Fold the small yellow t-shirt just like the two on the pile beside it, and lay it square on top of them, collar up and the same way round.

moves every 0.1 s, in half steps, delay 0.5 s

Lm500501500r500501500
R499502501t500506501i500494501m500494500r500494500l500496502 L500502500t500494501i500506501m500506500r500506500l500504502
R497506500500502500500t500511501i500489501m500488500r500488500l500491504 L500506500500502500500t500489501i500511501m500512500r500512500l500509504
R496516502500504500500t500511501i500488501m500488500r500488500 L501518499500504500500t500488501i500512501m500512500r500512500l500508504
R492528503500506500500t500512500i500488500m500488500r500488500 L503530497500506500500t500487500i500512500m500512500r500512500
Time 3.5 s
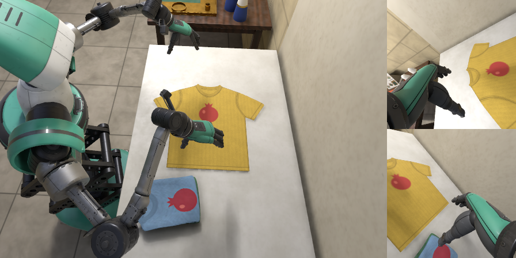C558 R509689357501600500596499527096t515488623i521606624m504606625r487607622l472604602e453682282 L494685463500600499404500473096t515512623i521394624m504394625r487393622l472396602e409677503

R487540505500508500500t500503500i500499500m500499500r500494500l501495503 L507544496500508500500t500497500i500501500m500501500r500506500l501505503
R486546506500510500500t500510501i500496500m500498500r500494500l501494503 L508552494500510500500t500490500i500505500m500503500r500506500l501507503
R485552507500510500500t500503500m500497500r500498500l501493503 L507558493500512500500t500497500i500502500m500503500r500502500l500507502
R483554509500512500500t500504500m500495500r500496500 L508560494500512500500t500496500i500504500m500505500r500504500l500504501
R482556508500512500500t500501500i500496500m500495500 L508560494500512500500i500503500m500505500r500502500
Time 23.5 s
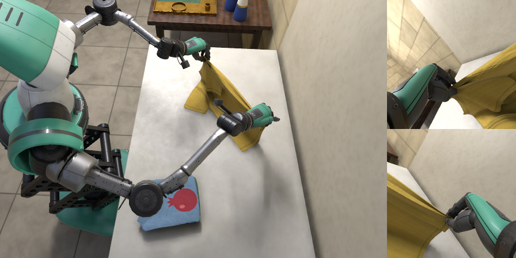C558 R567703389540589524575453547001t516535624i521552626m505551626r488546622l472588610e468690310 L518703469540588525425547453000t516461625i524446626m505446626r488452622l472451609e413669501

R500498500
hold
hold
hold
L499498501499500499500
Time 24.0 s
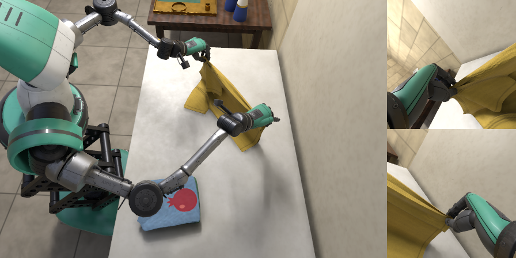C558 R567703389540588524575453547001t516535624i521552626m505551626r488546622l472588610e468689310 L518704469540588525425547454000t516461625i524446626m505446626r488452622l472451609e413669501

R497500500 L497500500
R493500499501500499500 L494502497
R487504493 L488504492
R481506488 L481506488
R476510485 L476510485
R474514484 L473514485
R474516484 L474518484
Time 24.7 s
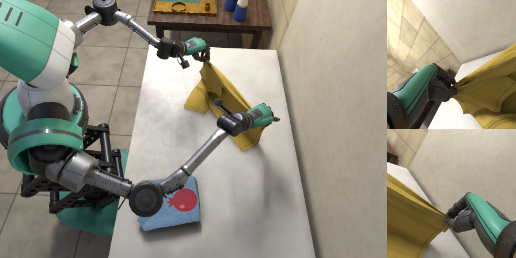C558 R567703389540588525575453547001t516535624i521552626m505551626r488546622l472588610e468689310 L517704469540588525425547453000t516461625i524446626m505446626r488452622l472451609e412669501

R476518485 L476520485
R477522486 L477522486
R478524488 L477522486e494506503
R480526486501500499500 L478526488501500499500e497502503
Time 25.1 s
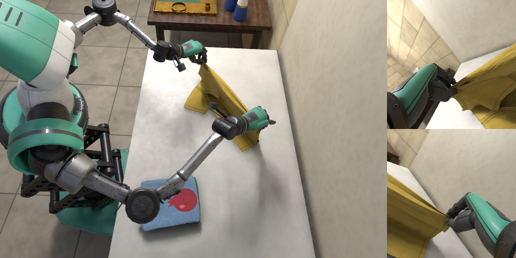C558 R563705387540588525575453546001t516535624i521552626m505551626r488546622l472588610e466691306 L514705467540588525425547453000t516461625i524446626m505446626r488452622l472451609e412670502

R480528486 L478528488
R480530486501500499500 L480528486501500499500
R481524488 L480524486
R478526488501500499500 L478526488501500499500
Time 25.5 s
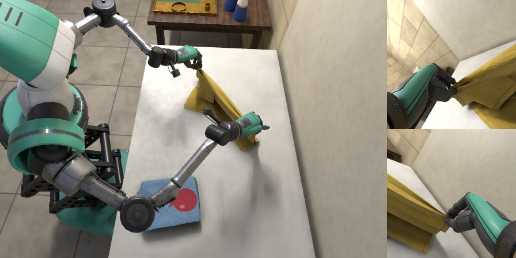C558 R558709384541588525575453546001t516535624i521552626m505551626r488546622l472588610e463693300 L509710464540588525425547453000t516461625i524446626m505446626r488452622l472451609e410672502

R478526488 L478526488
R480528486501500499500 L480528489500500497500
R480528486 L480528486
R478528488500500497500 L480528486501500499500
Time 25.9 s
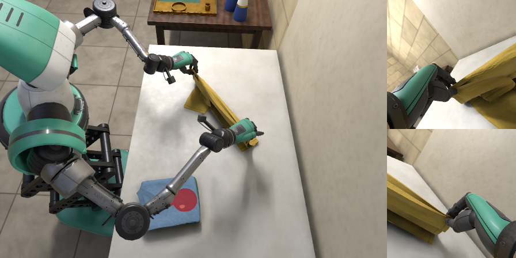C558 R554716381542587526574451546001t516536624i521552626m505551626r488546622l472588610e458696295 L504716461541587526426549454000t516461625i524446626m505446626r488452622l472451609e410674503

R480526486 L480528489
R483524489501498499500 L481524491501500499500
R486520492 L486520492
R490514493 L490514493
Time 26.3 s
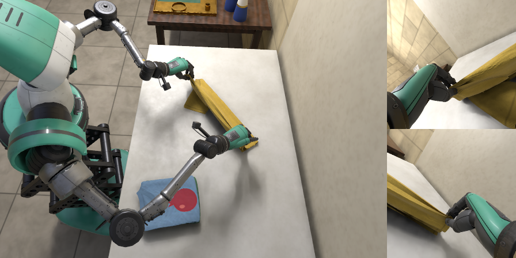C558 R550721379543587526574450545001t516536624i521552626m505551626r488546622l472588610e455697292 L500721458543587526427550454000t516461625i524446626m505446626r488452622l472451609e410677503

R493508496 L494510497
hold
L499500501501500499500
R500500500
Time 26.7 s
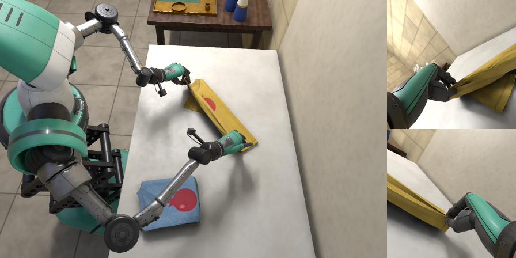C558 R546726376544586527573449545001t516536624i521552626m505551626r488546622l472588610e451699288 L497727456544586526427551455000t516461625i524446626m505446626r488452622l472451609e409680502

hold
hold
R499502499501502499500 L499500499e503496497
R497504497 L494502497500498500500e506494497
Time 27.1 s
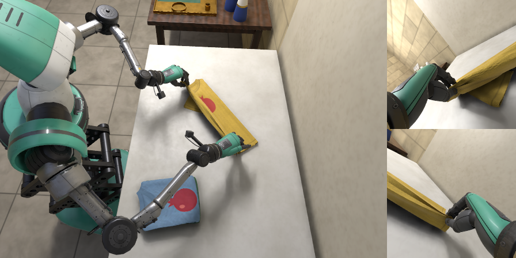C558 R545728376544586527573449545001t516536624i521552626m505551626r488546622l472588610e450699287 L496729455544586527427551455000t516461625i524446626m505446626r488452622l472451609e409681502

R491510495501500499500 L491508495
R488514492500500497500 L487514490501500499500
R486516489501500496500 L484516490503500497500
R483516489501500496500 L483516489501500496500
R480518489503500497500 L481516488501500496500
